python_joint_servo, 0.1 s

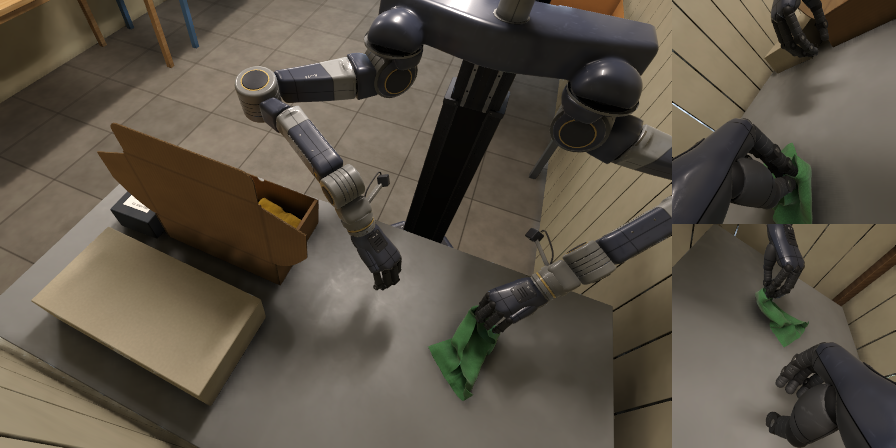R joints 49 83 -99 106 91 -48 -17, 430 -74 899, 0 0 -100, 34 94 0, 30, tips 15 24 125, 21 69 125, 4 70 126, -13 70 122, -27 72 109. L joints 79 82 -119 115 82 -18 -16, 415 175 856, 16 -17 -97, -65 72 -24, 0, tips 13 -39 124, 22 -49 125, 5 -50 125, -13 -47 122, -28 -49 110. Torso joints 550. Base. Camera 858 -24 1642, -55 -21 -81, -40 92 4
right.servo_j([0.858, 1.454, -1.725, 1.845, 1.593, -0.829, -0.297])
right.gripper.move(0.030)
right.move_thumb(0.015, 0.024, 0.125)
right.move_index(0.021, 0.069, 0.125)
right.move_middle(0.004, 0.070, 0.126)
right.move_ring(-0.013, 0.070, 0.122)
right.move_little(-0.027, 0.072, 0.109)
left.servo_j([1.370, 1.426, -2.074, 2.002, 1.439, -0.314, -0.288])
left.gripper.move(0.000)
left.move_thumb(0.013, -0.039, 0.124)
left.move_index(0.022, -0.049, 0.125)
left.move_middle(0.005, -0.050, 0.125)
left.move_ring(-0.013, -0.047, 0.122)
left.move_little(-0.028, -0.049, 0.110)
torso.move(0.550)
base.move(0.000, 0.000, 0.000)

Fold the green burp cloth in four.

right.move_thumb(0.015, 0.025, 0.125)
right.move_index(0.021, 0.069, 0.126)
left.servo_j([1.445, 1.400, -2.153, 2.035, 1.449, -0.250, -0.382])
left.move_thumb(0.020, -0.075, 0.105)
left.move_index(0.018, -0.028, 0.115)
left.move_middle(0.005, -0.041, 0.120)
left.move_ring(-0.013, -0.048, 0.122)
